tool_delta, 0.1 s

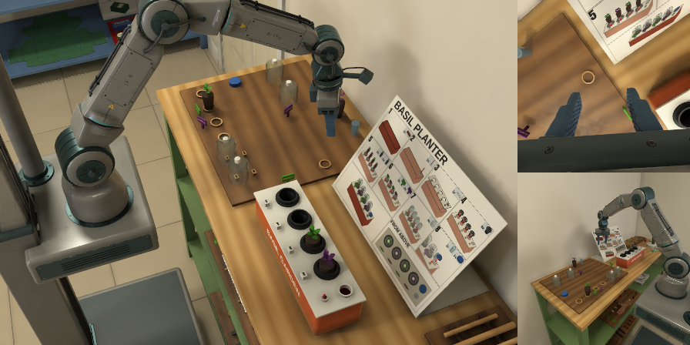R 164 973 1082, 13 99 -2, -16 0 -99, 53. Base. Camera 1174, -1 73 69, 100 1 0

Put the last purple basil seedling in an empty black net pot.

R502444504500503499500 B500500500
